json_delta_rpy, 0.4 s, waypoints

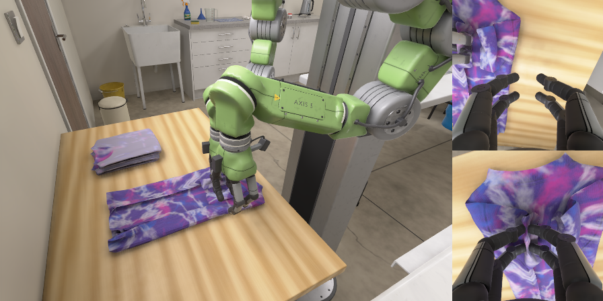R 261 -8 20, 0 0 -100, 7 100 0, 0, tips 18 -9 143, 18 7 143, -18 8 143, -18 -8 143. L 289 168 108, 0 0 -100, -25 97 0, 28, tips 18 22 146, 18 -22 146, -18 -22 147, -18 22 147. Base. Camera 437 542 518, -27 -78 -57, -95 32 1

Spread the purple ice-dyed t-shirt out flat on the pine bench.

{"right": {"position": {"x": -0.3, "y": -2.0, "z": 1.2}, "thumb": {"thumb_x": 0.0, "thumb_y": 22.0, "thumb_z": -11.6}, "index": {"index_x": 0.0, "index_y": -30.0, "index_z": -18.6}, "middle": {"middle_x": 0.0, "middle_y": -31.1, "middle_z": -18.7}, "ring": {"ring_x": 0.0, "ring_y": 31.0, "ring_z": -18.7}}, "left": {"position": {"x": -0.1, "y": 0.0, "z": 0.0}, "thumb": {"thumb_x": 0.0, "thumb_y": 0.2, "thumb_z": 0.1}, "index": {"index_x": 0.0, "index_y": 0.3, "index_z": 0.1}, "middle": {"middle_x": 0.0, "middle_y": -0.5, "middle_z": -0.2}, "ring": {"ring_x": 0.0, "ring_y": 0.2, "ring_z": 0.4}}, "base": {"forward": -0.2, "left": 0.0, "turn_left": 0.0}}
